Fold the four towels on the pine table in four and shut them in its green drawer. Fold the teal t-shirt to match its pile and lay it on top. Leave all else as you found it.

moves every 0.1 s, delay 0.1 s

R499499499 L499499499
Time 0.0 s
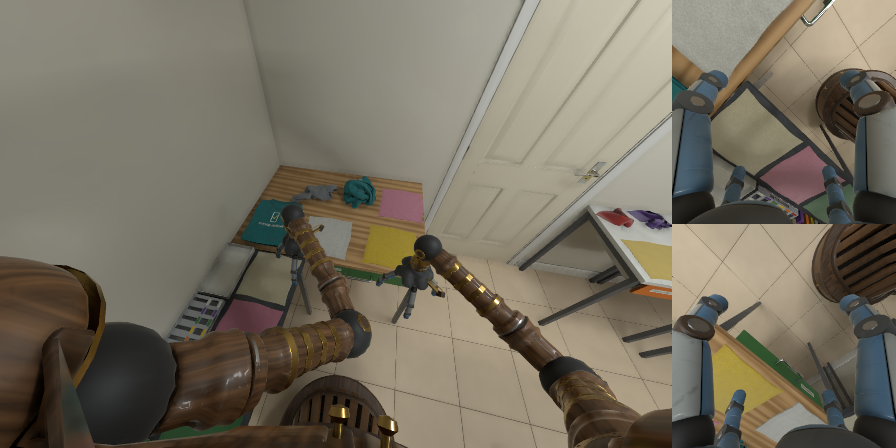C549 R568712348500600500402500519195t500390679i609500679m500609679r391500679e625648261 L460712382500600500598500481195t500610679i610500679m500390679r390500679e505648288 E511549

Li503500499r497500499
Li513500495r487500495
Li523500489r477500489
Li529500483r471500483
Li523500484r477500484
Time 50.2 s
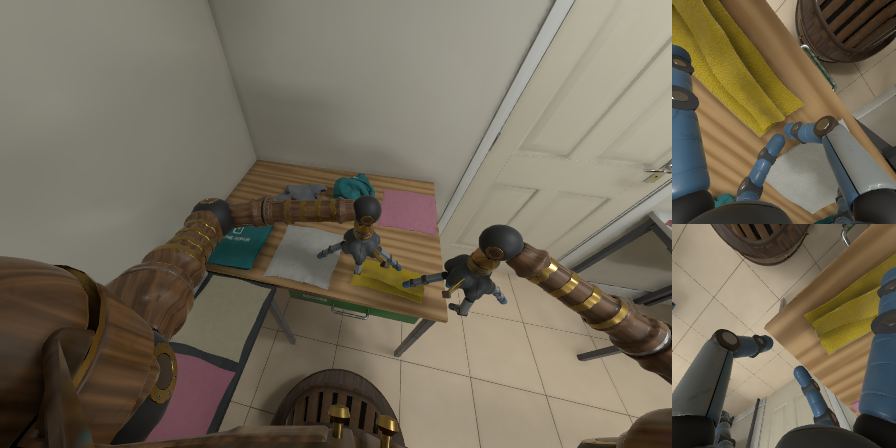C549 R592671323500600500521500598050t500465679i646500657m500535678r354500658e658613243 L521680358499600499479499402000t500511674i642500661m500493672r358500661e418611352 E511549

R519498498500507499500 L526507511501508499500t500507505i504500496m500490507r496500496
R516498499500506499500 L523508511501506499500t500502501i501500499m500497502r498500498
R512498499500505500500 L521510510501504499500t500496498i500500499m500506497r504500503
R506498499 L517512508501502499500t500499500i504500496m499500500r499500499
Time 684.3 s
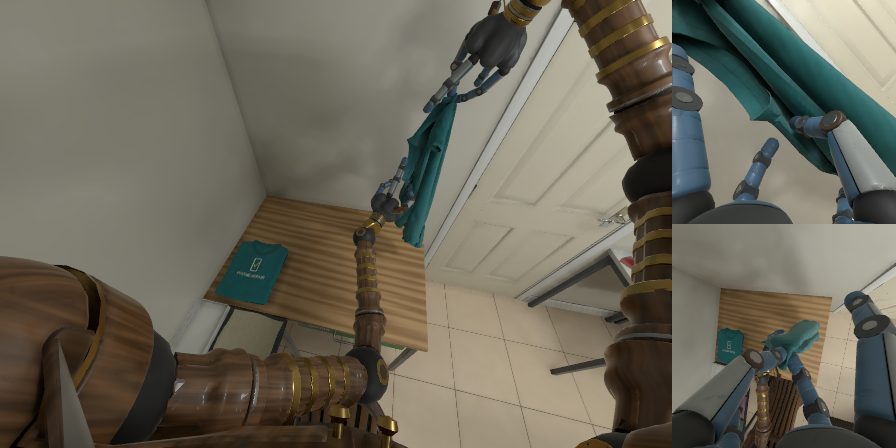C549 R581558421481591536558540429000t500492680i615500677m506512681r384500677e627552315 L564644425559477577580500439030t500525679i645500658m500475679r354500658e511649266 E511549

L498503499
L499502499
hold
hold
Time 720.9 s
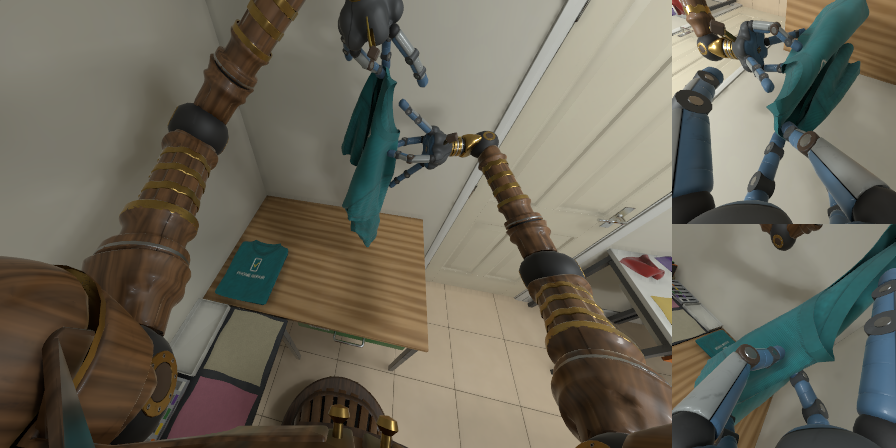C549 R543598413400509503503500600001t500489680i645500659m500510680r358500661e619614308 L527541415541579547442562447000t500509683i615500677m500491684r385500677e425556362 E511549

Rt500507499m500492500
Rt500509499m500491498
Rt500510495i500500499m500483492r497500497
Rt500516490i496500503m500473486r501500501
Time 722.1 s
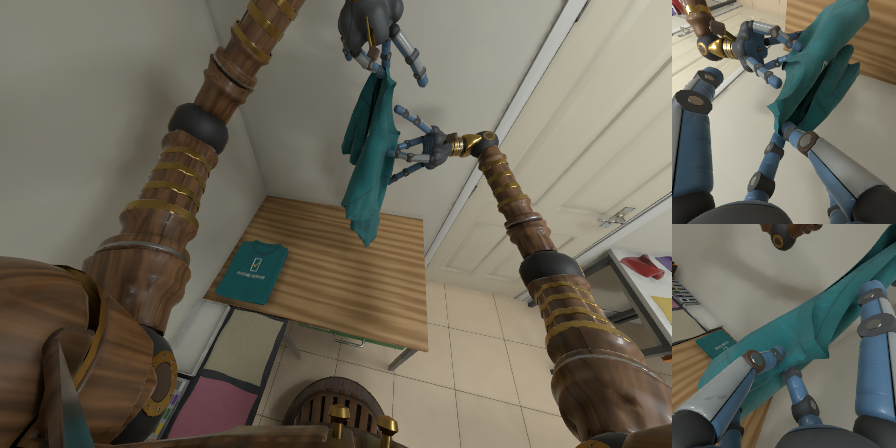C549 R543598413400509503503500600000t500490682i628500671m500508683r375500674e619614308 L527541415541579546442562447000t500509683i615500677m500491684r385500677e425556362 E511549

Ri497500501
hold
Ri497500501
Ri495500502
Ri494500503
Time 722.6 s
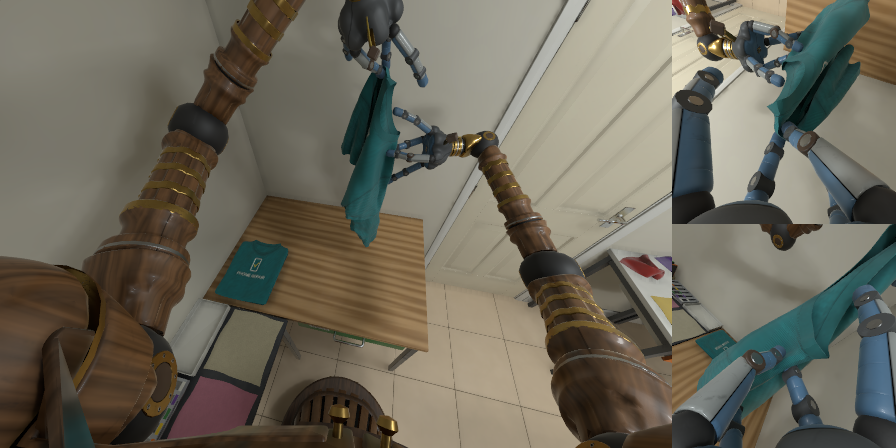C549 R543598413400509503503500600000t500490682i623500674m500508683r376500674e619614308 L527541415541579547442562447000t500509683i615500677m500491684r385500677e425556362 E511549

Ri494500503
hold
Ri497500501
hold
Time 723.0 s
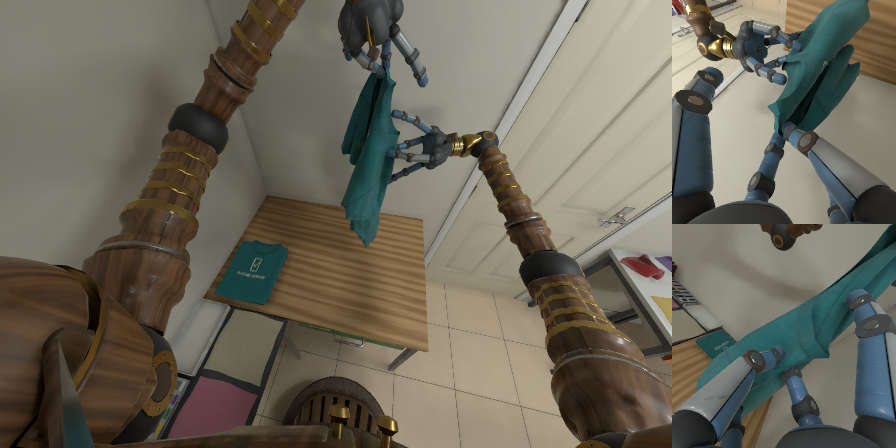C549 R543598413400509503503500600000t500490682i616500677m500508683r376500674e619614308 L527541415541579547442562447000t500509683i615500677m500491684r385500677e425556362 E511549

hold
R500498498502499498500 L498499498500502501500
R502496498505497495500 L496499499501503502500
R503494498508496492500 L495500499503505503500
R503494498510495490500 L494500499504506504500
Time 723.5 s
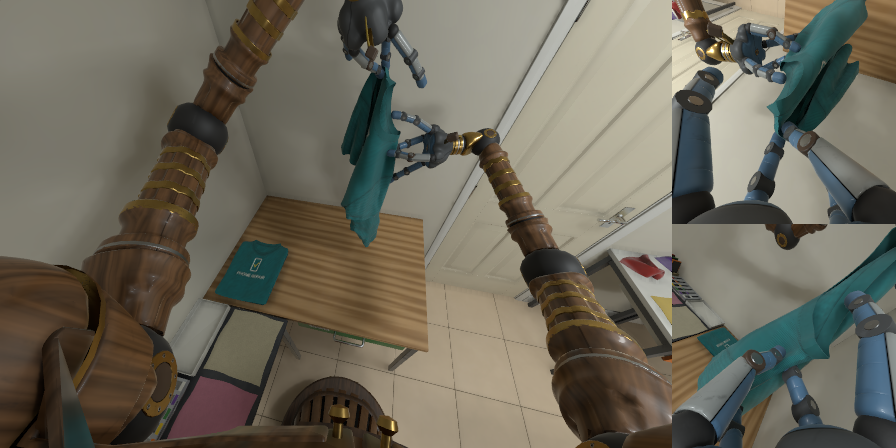C549 R544598413401514500500495600000t500490682i615500677m500508683r376500674e619610310 L526541416541579546439561449000t500509683i615500677m500491684r385500677e424556362 E511549

R503493498510495490500 L494500499504506505500
R503492498510495490500 L494500499503506505500e496497499
R504493497511495489500 L494500499503507504500e495497499
R505493497511495489500 L494500500504507504500
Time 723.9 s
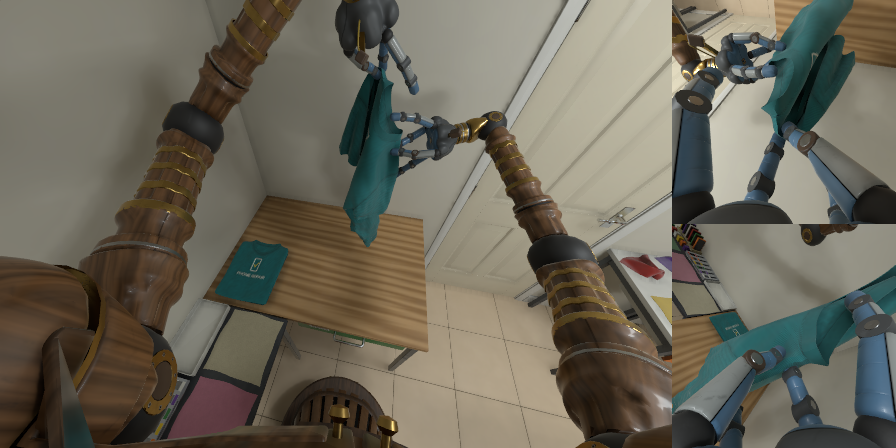C549 R546596413404528496490480597000t500490682i615500677m500508683r376500674e621601313 L524542416539579546430559459000t500509683i615500677m500491684r385500677e421555361 E511549

R505493498510495489500 L494500500504506504500
R504492498510495489500 L494500499503506505500
R503493497511495490500e501476508 L494500499503507505500
R504493497511495490500 L495500499504506504500
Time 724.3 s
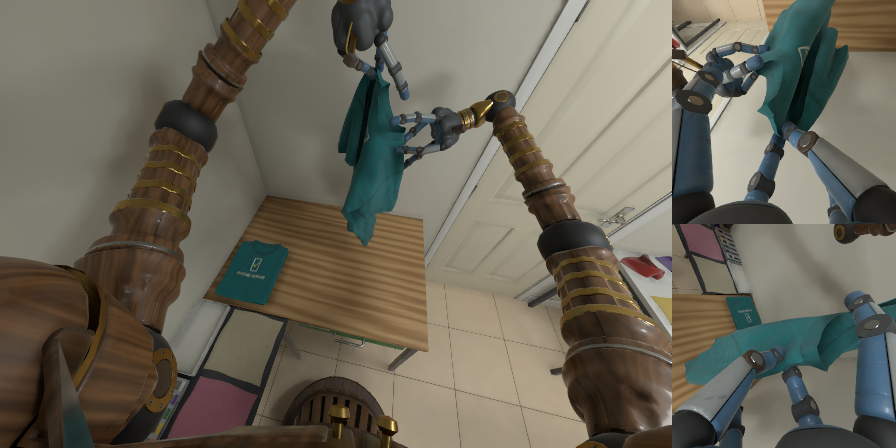C549 R549593412410544495479467592000t500490682i615500677m500508683r376500674e623592315 L522542417539580547422555470000t500509683i615500677m500490684r385500677e419554360 E511549

R504493497510495489500 L495500499504506504500
R503493497510495489500 L494501499503507505500
R503493497511495489500 L494501499503506505500
R504493498511495490500 L494500500504506504500
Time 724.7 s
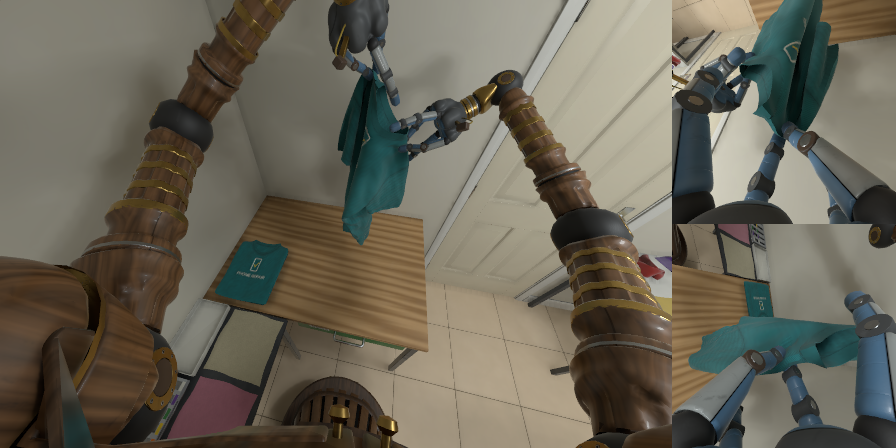C549 R551592412419558497466457584000t500490682i615500677m500508683r376500674e625585316 L520543417538580547416551481000t500509683i615500677m499490684r385500677e417554360 E511549

R504492497510495490500 L494500500504506504500
R503491497510495489500 L493501500503506505500
R503490497510495489500 L494502499503506505500
R503490497510495490500 L494502500503506504500
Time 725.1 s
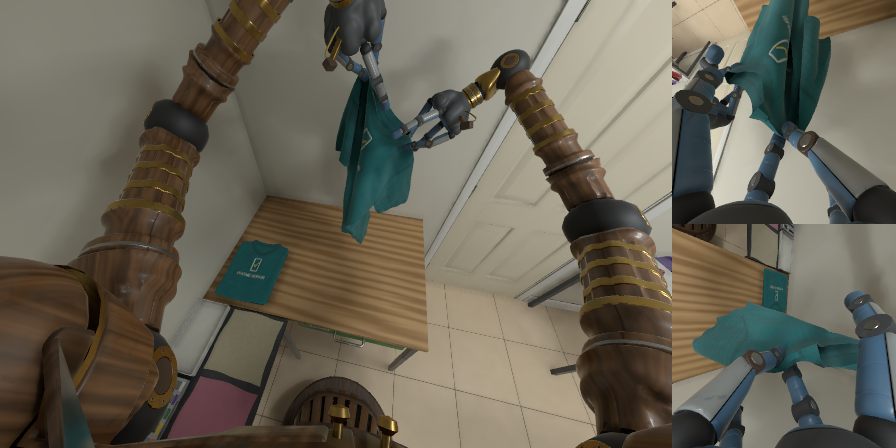C549 R553589411429571501452451573000t500490682i615500677m500508683r376500674e626578316 L518544418537580548411546492000t500509683i615500677m499490684r385500677e415554360 E511549

R503490496511494490500e502482501 L494502500503506504500
R503490496511495489500r495500497 L494502500503506504500
R503489496510495489500 L494502500503506504500
R503489497510495490500 L494502500503505504500
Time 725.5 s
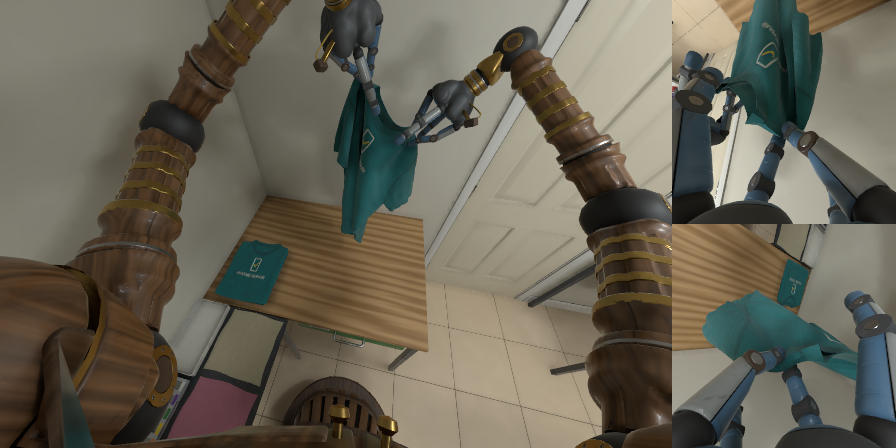C549 R556585411441580508439449561000t500490682i615500677m500508683r375500673e629571315 L516545419536580548408540502000t500509683i615500677m499490684r385500677e413554359 E511549

R503489497511495490500 L494503500504505504500
R503490497511495490500 L494503500504506504500
R503490496510495490500 L494502500503506504500
R503490496510495490500 L494502500503506504500
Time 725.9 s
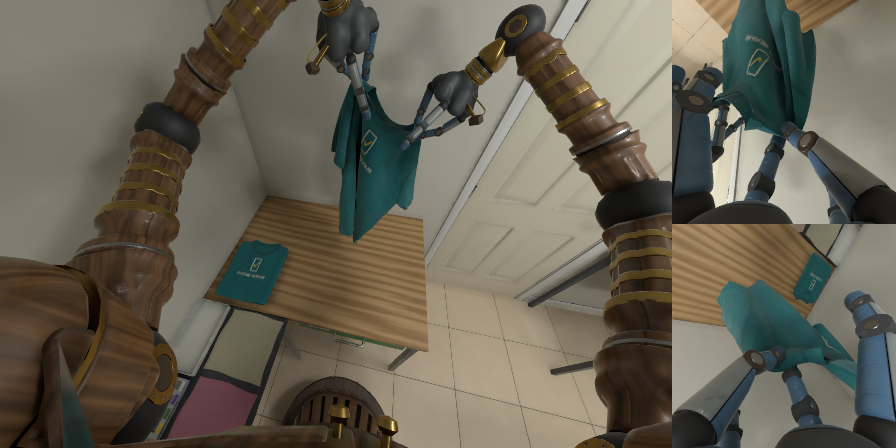C549 R558581411453586518427451547000t500490682i615500677m499508683r371500671e631567313 L513547420535580549407534512000t500509683i615500677m499490684r385500677e410555359 E511549

R502490496510495489500e503486497 L494502500503506504500
R503490496511495489500e503485498 L493502500503505504500
R503489496511495490500e505488495 L493502499503505504500
R503490496510495490500e502490498 L494504499503506504500
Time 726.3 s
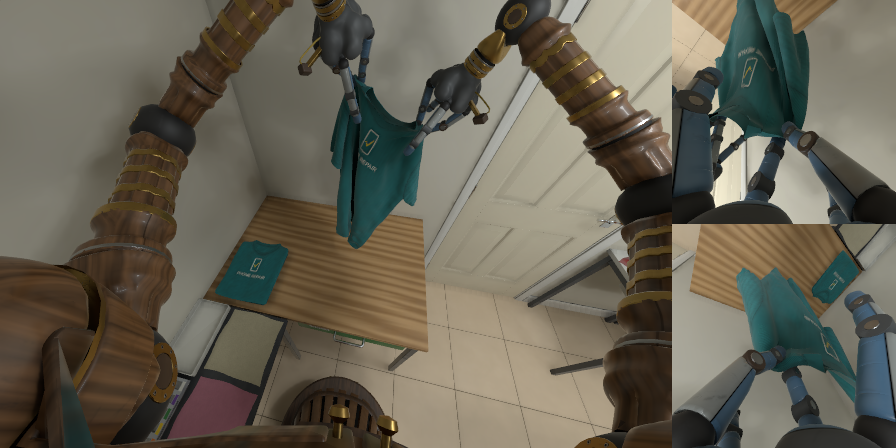C549 R560578410465589529416457534000t500490682i615500677m499508683r371500671e634562310 L511549420534579550406527521000t500509683i615500677m499490684r385500677e407556358 E511549

R504488496510495490500e501490499 L495504500503506504500
R504485497511495490500e504488495 L495504501503505503500
R504485497511495490500 L495507500503504503500e496506499
R503482497510495490500 L495508500503504503500e496503499
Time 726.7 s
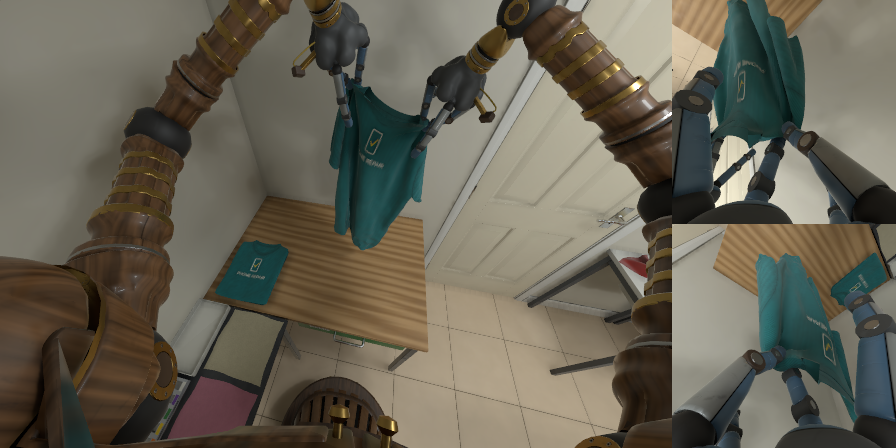C549 R562572410477588541408466521000t500490682i615500677m499508683r371500671e637555307 L509551421534579550407521530000t500509683i615500677m499490684r385500677e405557357 E511549

R503481496510495489500 L495507500502505503500
R504482496510495489500 L494509500502505503500
R504481497511495490500 L495509501503504503500
R504482497511495491500 L496509501502504503500
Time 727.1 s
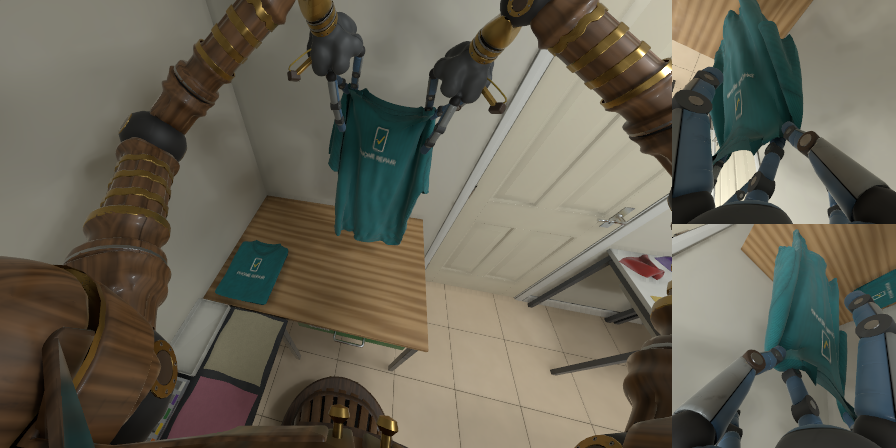C549 R564564410487584552403479509000t500490681i615500677m499508683r371500671e639550304 L507555422534579551409515538000t500509683i615500677m499490684r385500677e402559356 E511549

R503485497508496492500 L496507500502503502500
R503489497506497494500 L497504499501502502500
R501494498 L498502499501501501500
hold
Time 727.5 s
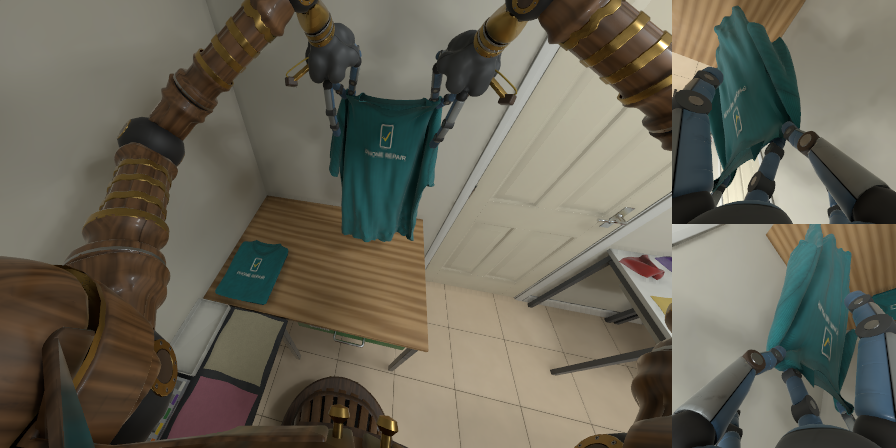C549 R566559409492579561401489502000t500490681i615500677m499508683r371500671e641547302 L506558423534579552410511542000t500509683i615500677m499490684r385500677e401561356 E511549

L499499499500500500500
hold
hold
hold
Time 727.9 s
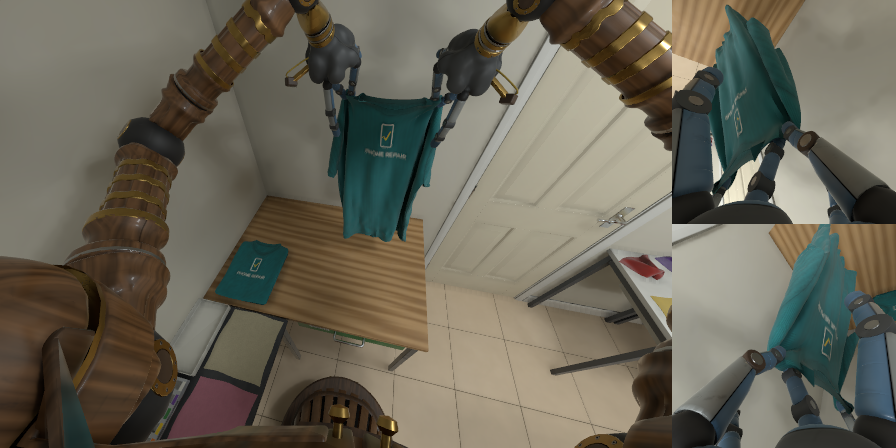C549 R566559410492579561401489502000t500490681i615500677m499508683r371500671e641548302 L506558423534579552410511542000t500509683i615500677m499490684r385500677e401561356 E511549

hold
hold
L499499498
hold
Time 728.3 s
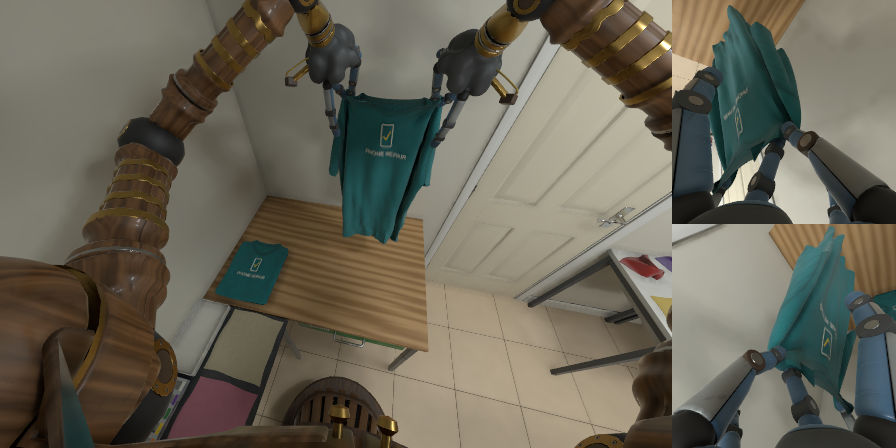C549 R566559410492579561401489502000t500490681i615500677m499508683r371500671e641548302 L506558423534579552410511542000t500509683i615500677m499490684r385500677e401561356 E511549

hold
hold
hold
hold
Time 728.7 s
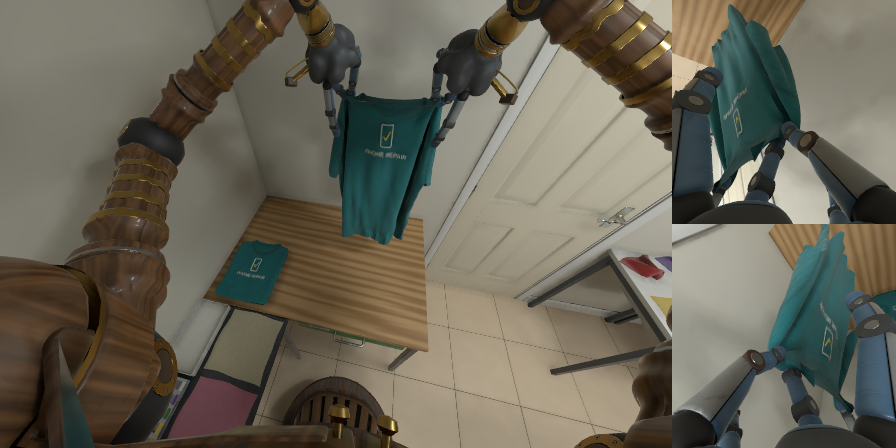C549 R566559410492579561401489502000t500490681i615500677m499508683r371500671e641548302 L506558423534579552410511542000t500509683i615500677m499490684r385500677e401561356 E511549

hold
hold
hold
hold
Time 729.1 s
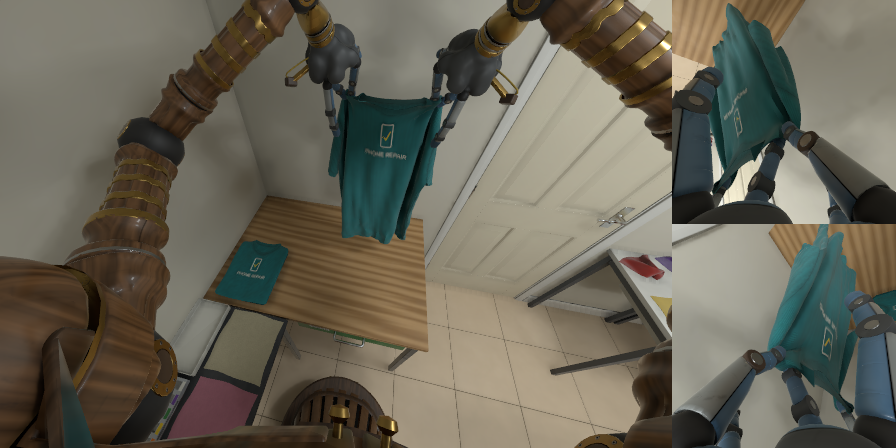C549 R566559410492579561401489502000t500490681i615500677m499508683r371500671e641548302 L506558423534579552410511542000t500509683i615500677m499490684r385500677e401561356 E511549

hold
hold
hold
hold
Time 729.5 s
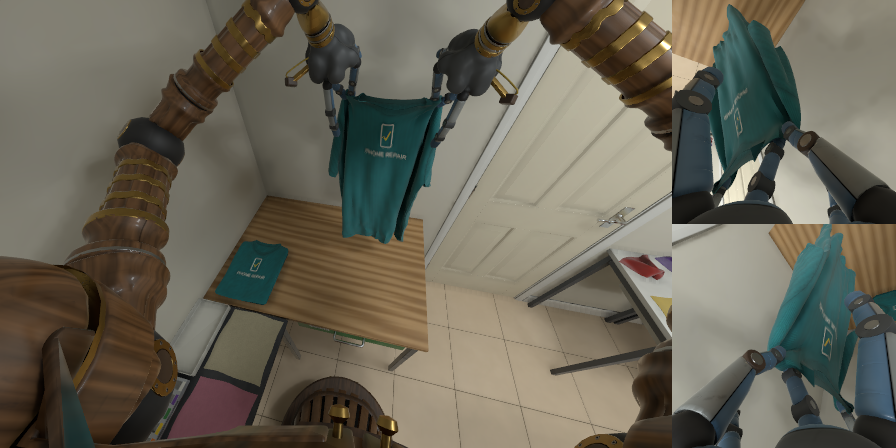C549 R566559410492579561401489502000t500490681i615500677m499508683r371500671e641548302 L506558423534579552410511542000t500509683i615500677m499490684r385500677e401561356 E511549

hold
hold
hold
hold
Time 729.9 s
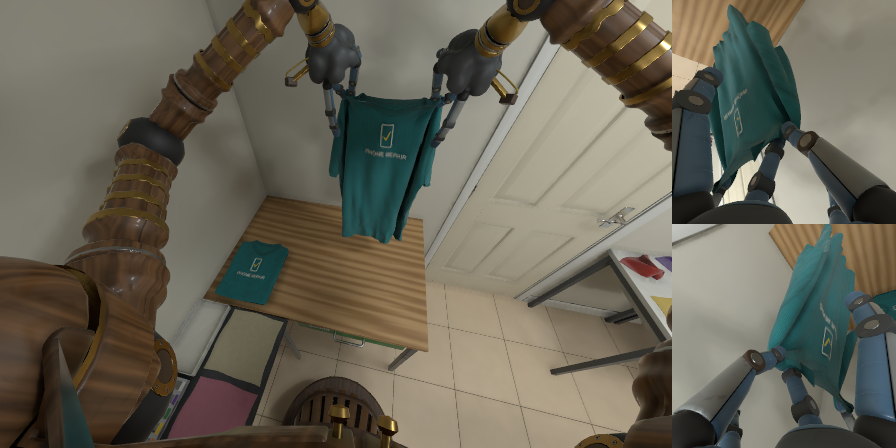C549 R566559410492579561401489502000t500490681i615500677m499508683r371500671e641548302 L506558423534579552410511542000t500509683i615500677m499490684r385500677e401561356 E511549

hold
hold
hold
hold
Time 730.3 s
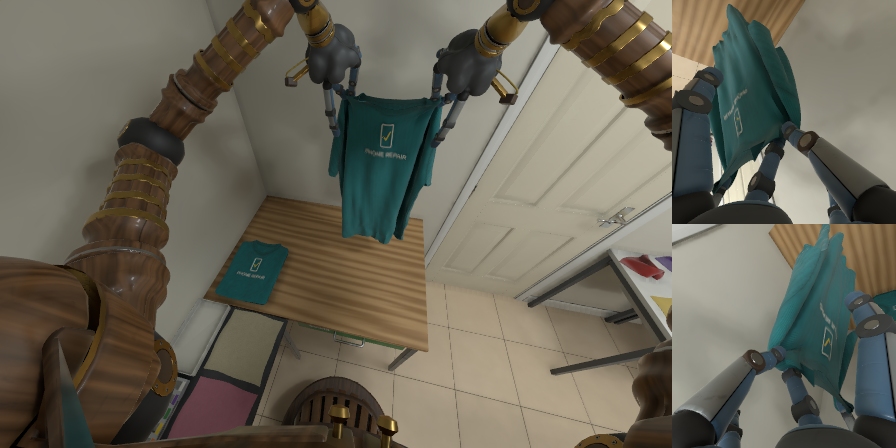C549 R566559410492579561401489502000t500490681i615500677m499508683r371500671e641548302 L506558423534579552410511542000t500509683i615500677m499490684r385500677e401561356 E511549

hold
hold
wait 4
L499499499
R501498503501500499500 L500499503501500500500
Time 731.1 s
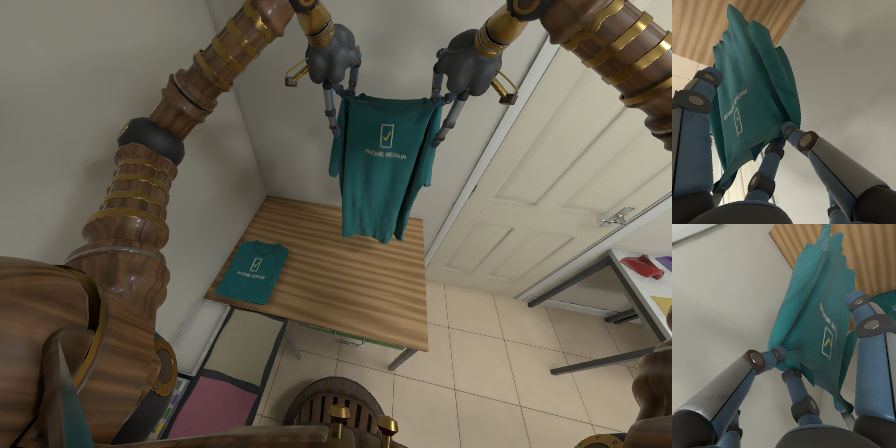C549 R566559410492579561401489502000t500490681i615500677m499508683r371500671e641548302 L506558423534579552410511542000t500509683i615500677m499490684r385500677e401561356 E511549

R503498509502500498500 L502498509502500500500
R504498516504500498500 L504498516504499500500
R506498521505501499500 L506498521505499500500
R507498523505501498500 L507498523505499499500
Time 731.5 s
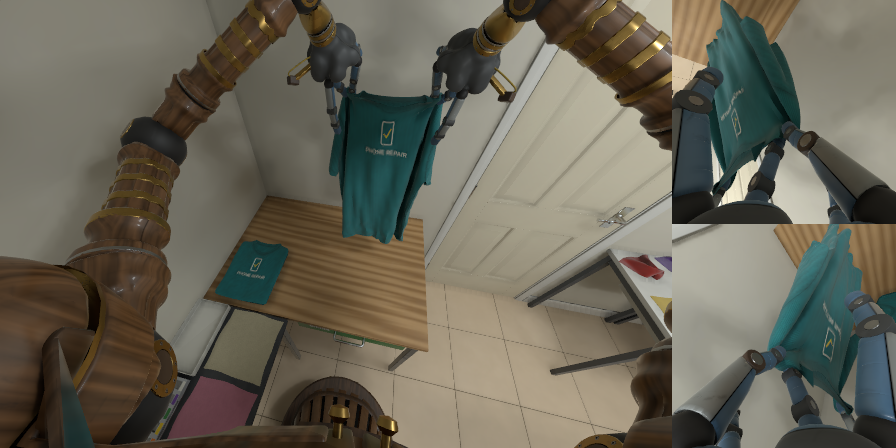C549 R568558416494576564400491501000t500490681i615500677m499508683r371500671e639548304 L507558429533577555410510542000t500509683i615500677m499490684r385500677e403561357 E511549

R507497523505501498500e493501508 L507497523506499499500e510499502
R507497522505501498500e493500507 L506497523506499500500e509498503
R506496522506501498500e492500508 L506496522506499500500
R506497522506501498500 L506496521506499499500
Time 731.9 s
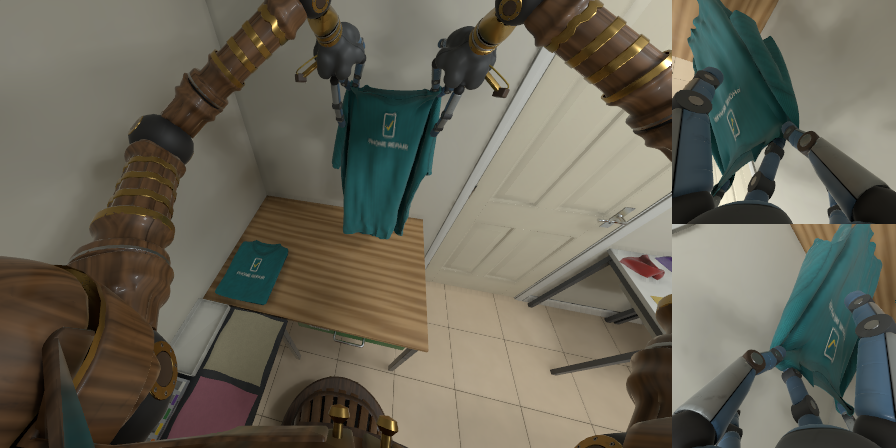C549 R571558426497572569400493502000t500490681i615500677m499508683r371500671e637548306 L510557440533573560409507541000t500509683i615500677m499490684r385500677e407560358 E511549

R506497523505501498500 L506497522506499499500
R507497523505501498500 L506498523506499499500
R507497523506501498500 L507498523506499500500
R507497523506501498500 L506498523506499500500
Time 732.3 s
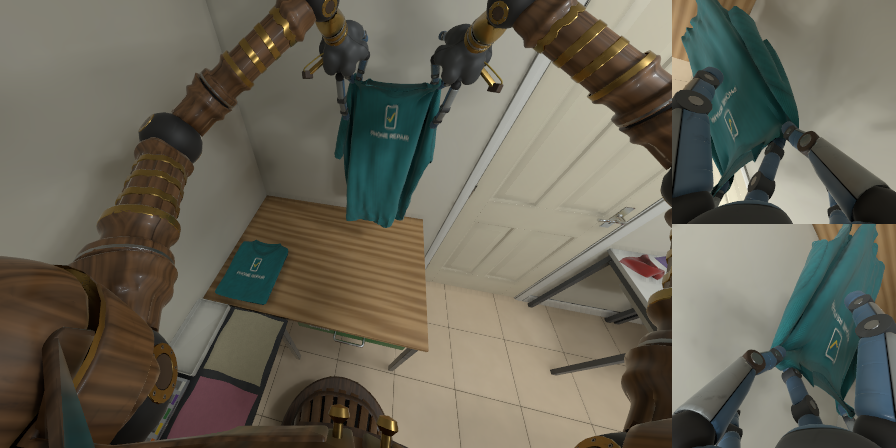C549 R574556438500567574400496503000t500490681i615500677m499508683r371500671e634549310 L514556451533568566409505540000t500509683i615500677m499490684r385500677e412560359 E511549

R507497522505501498500 L506497523506499499500
R506497522505501498500e489502510 L506497522506499499500e514500503
R506497522506501498500e489502510 L506497522506499499500e513499503
R506497522506501498500e489503510 L506496522506499499500
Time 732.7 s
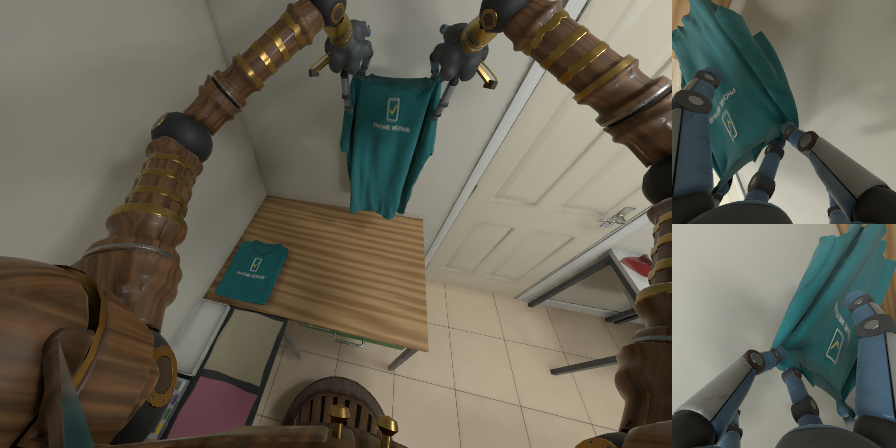C549 R577556449502562578400498504000t500490682i615500677m499508683r371500671e630549312 L517555462532562571408502539000t500509683i615500677m499490684r385500677e417559360 E511549

R506497523506501498500 L507497522506499500500
R507497523506501498500 L506498523506499500500
R507497523505501498500 L506498523506499499500
R506497523505501498500 L506497523506499499500
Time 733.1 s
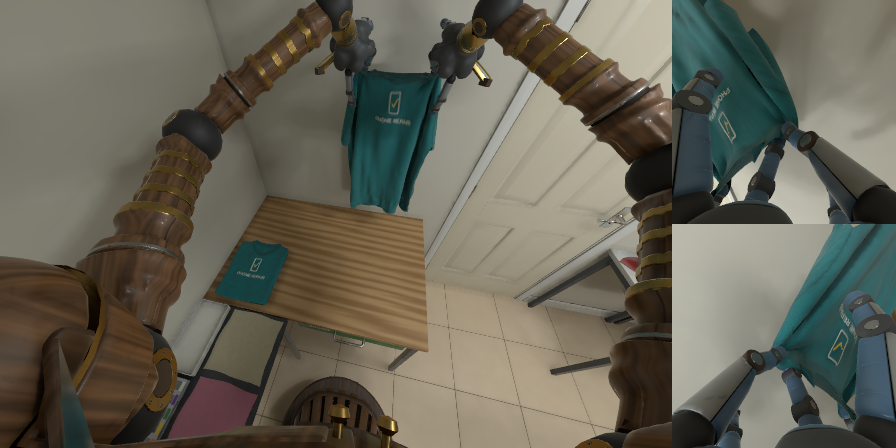C549 R580555460505556583400501505000t500490682i615500677m499508683r371500671e626551316 L520555473532557576408500538000t500509683i615500677m499490684r385500677e423559361 E511549

R506498521506501498500 L506497522506499499500
R505498517505501498500 L504497517505499500500
R504498511504501499500 L503498511504499500500
R502498504 L501498504
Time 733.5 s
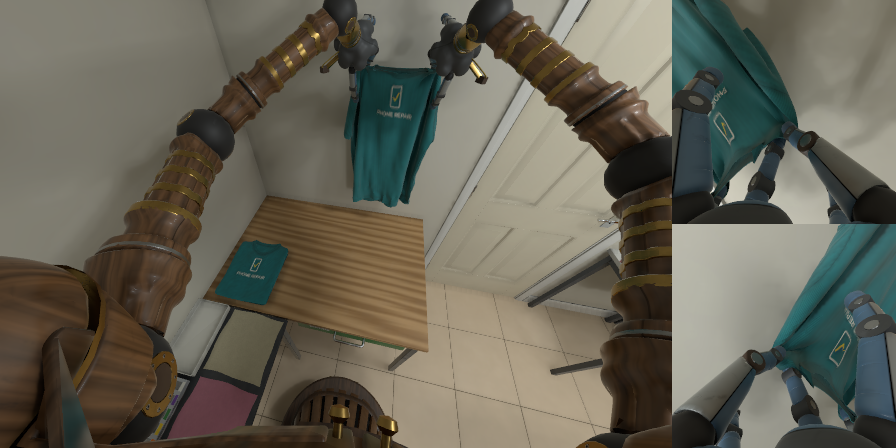C549 R583554469507551586400503506000t500490682i615500677m499508683r371500671e622552319 L522554483531551580407497537000t500509683i615500677m499490684r385500677e428559362 E511549

R500498499
hold
hold
hold
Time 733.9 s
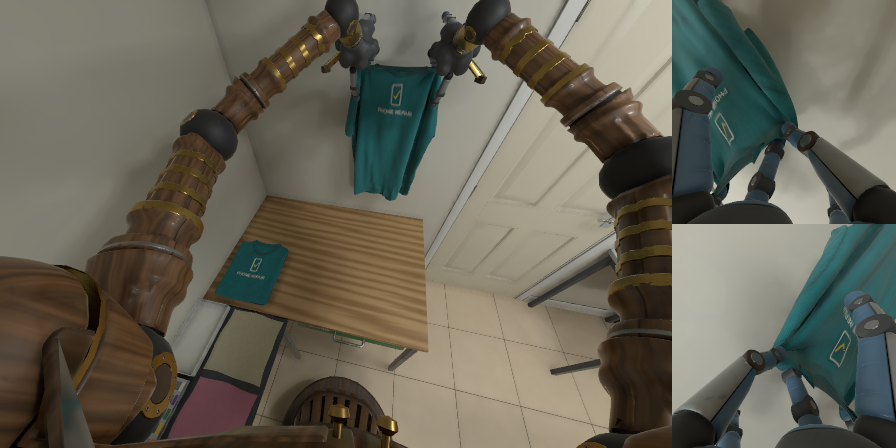C549 R583554470507550586400503507000t500490682i615500677m499508683r371500671e622552319 L523554484531550581407497537000t500509683i615500677m499490684r385500677e429559362 E511549

hold
hold
R500501498 L499501498
R499506498e494505504 L499506497e505506500
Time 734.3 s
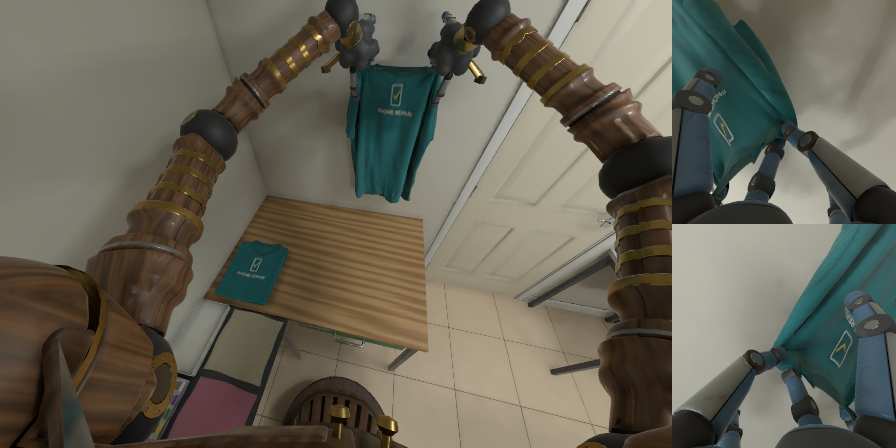C549 R583554470507550587400503507000t500490682i615500677m499508683r371500671e622553319 L523554484531550581407497537000t500509683i615500677m499490684r385500677e429560362 E511549

R499512498e494512504 L499512498e505513500
R500517498e494518504 L499517498e506518501
R500522498e495523504 L499522499e505522501
R500524498e495525504 L499525499e505525501
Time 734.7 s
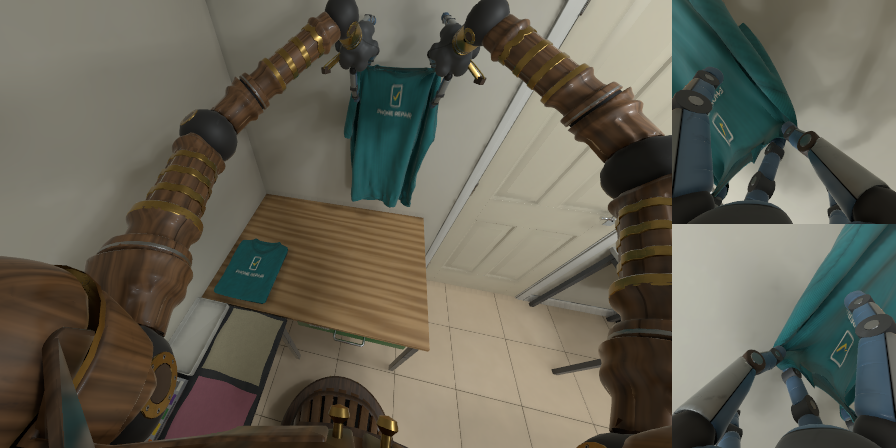C549 R583555470507550586400503507000t500490682i615500677m499508683r371500671e622553319 L523555484531550581407497537000t500509683i615500677m499490684r385500677e428561362 E511549

R499521498e494523504 L499520498e506522501
R499520498e494523504 L499519497e506522501
R500519497e494523504 L499519497e506522501
R500520497e494524504 L499521498e506523501
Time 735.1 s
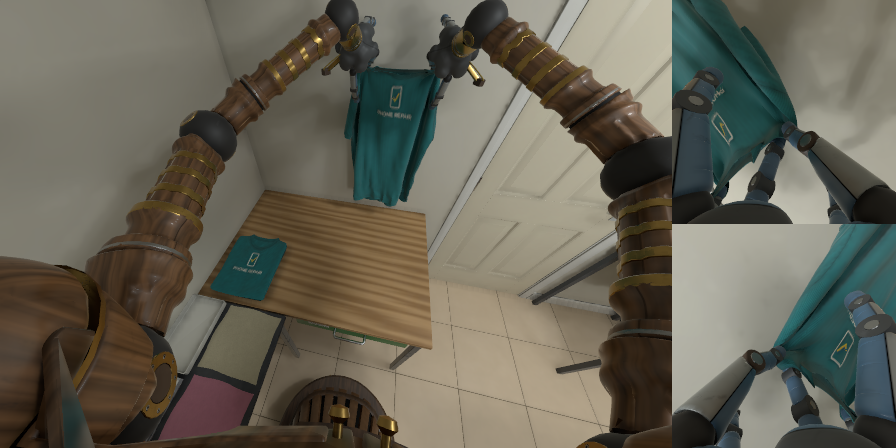C549 R583556470507550587400503507000t500490682i615500677m499508683r371500671e622553319 L523556484531550581407497537000t500509683i615500677m499490684r385500677e428561362 E511549

R500520498e494524505 L499521498e507523500
R499521498e493523505 L499520498e506522501
R499521498e494523504 L499520499e506522501
R499521498e494524504 L498521499e506523501
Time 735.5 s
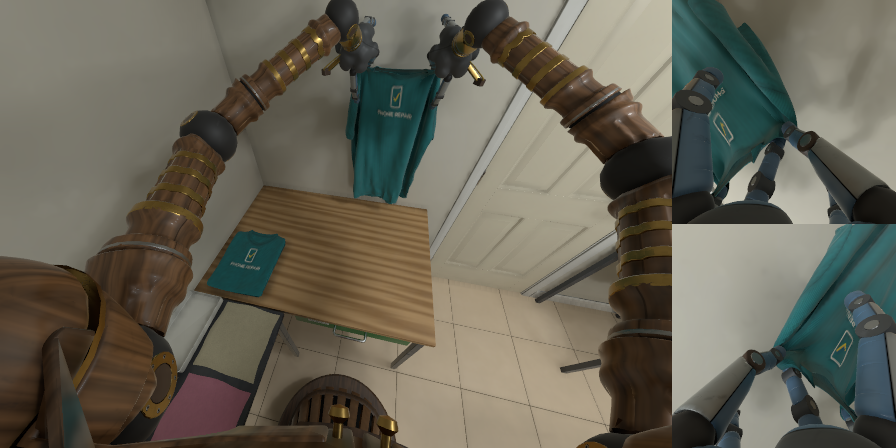C549 R583556470507550586400503507000t500490682i615500677m499508683r371500671e622553319 L523555484531550581407497537000t500509683i615500677m499490684r385500677e428561362 E511549

R500520498e494523505 L499520498e506523501
R500517498e494520504 L499517498e506520501
R499518498e494521504 L499519498e505520501
R499519498e494522504 L499520498e505521501
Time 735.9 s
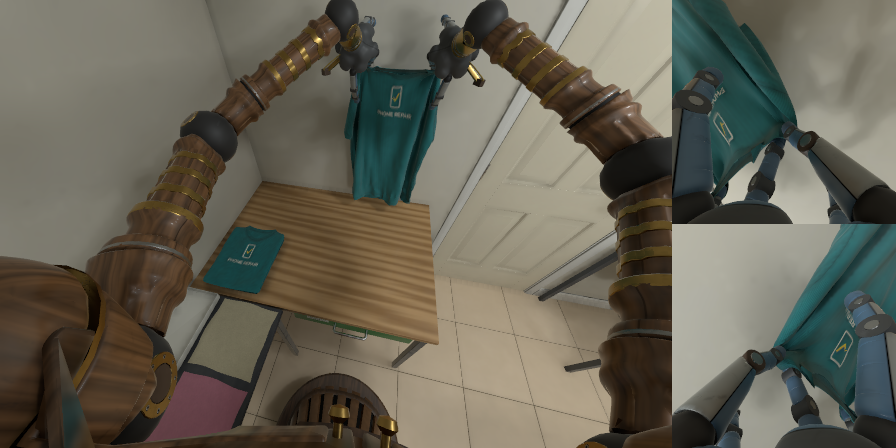C549 R583555470507550587400503507000t500490682i615500677m499508683r371500671e622553319 L523555484531550581407497537000t500509683i615500677m499490684r385500677e428561362 E511549

R499516498e494520505 L499516498e507518500
R500510498e493515504 L499509498e507514501
Re494508504 L499503498
hold
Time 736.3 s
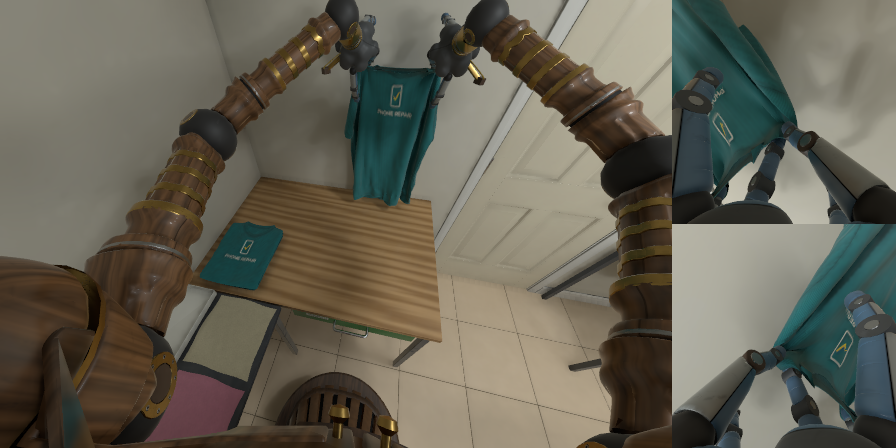C549 R583554470507550587400503507000t500490682i615500677m499508683r371500671e622551319 L523554484531550581407497537000t500509683i615500677m499490684r385500677e429558362 E511549

hold
hold
hold
hold
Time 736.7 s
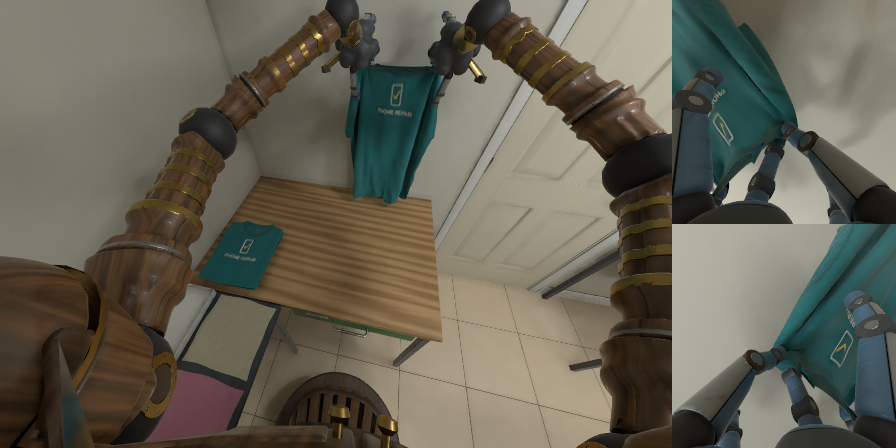C549 R583554470507550587400503507000t500490682i615500677m499508683r371500671e622551319 L523554484531550581407497537000t500509683i615500677m499490684r385500677e429559362 E511549

hold
hold
hold
hold
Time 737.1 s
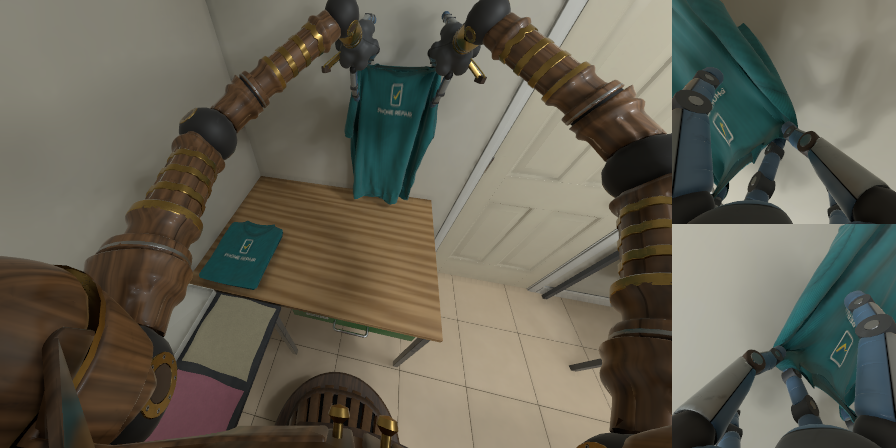C549 R583554470507550586400503507000t500490682i615500677m499508683r371500671e622551319 L523554484531550581407497537000t500509683i615500677m499490684r385500677e429559362 E511549

hold
hold
hold
hold
